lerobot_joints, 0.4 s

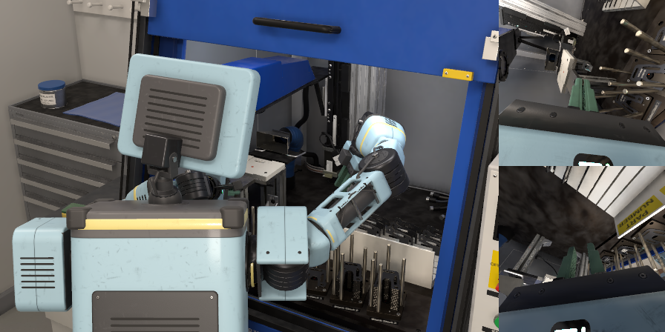R joints -39 132 52 57 -42 80 -105, 604 -415 190, 12 40 -91, -95 -21 -22, 22. L joints 94 4 -67 116 19 -90 -25, 488 -120 238, 80 -44 -41, -39 13 -91, 2. Torso joints 446. Base. Camera -1247 -243 1083, 91 4 -41, 4 -100 -2
{"right_j1.pos": -39.2, "right_j2.pos": 132.2, "right_j3.pos": 51.6, "right_j4.pos": 57.1, "right_j5.pos": -42.0, "right_j6.pos": 79.9, "right_j7.pos": -105.2, "right_grip.pos": 20, "left_j1.pos": 93.9, "left_j2.pos": 3.8, "left_j3.pos": -67.3, "left_j4.pos": 115.9, "left_j5.pos": 18.9, "left_j6.pos": -90.2, "left_j7.pos": -24.9, "left_grip.pos": 2, "t1.pos": 445.7, "forward.pos": 0.0, "left.pos": 0.0, "turn_left.pos": 0.0}

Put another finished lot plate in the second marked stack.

{"right_j1.pos": -36.3, "right_j2.pos": 133.4, "right_j3.pos": 39.4, "right_j4.pos": 51.7, "right_j5.pos": -52.1, "right_j6.pos": 80.3, "right_j7.pos": -90.3, "right_grip.pos": 20, "left_j1.pos": 99.2, "left_j2.pos": 9.1, "left_j3.pos": -72.0, "left_j4.pos": 118.8, "left_j5.pos": 25.6, "left_j6.pos": -92.3, "left_j7.pos": -39.0, "left_grip.pos": 0, "t1.pos": 445.3, "forward.pos": 0.0, "left.pos": 0.1, "turn_left.pos": 0.0}
